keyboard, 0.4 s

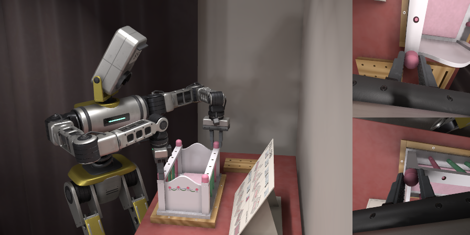R -85 760 1555, 1 100 0, -16 0 99, 26. L 151 761 1842, 0 100 -1, -95 0 31, 26. Base. Camera 951, -1 32 95, 100 3 0

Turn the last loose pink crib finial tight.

R> d1 e20 x26 L> s1 e20 x25
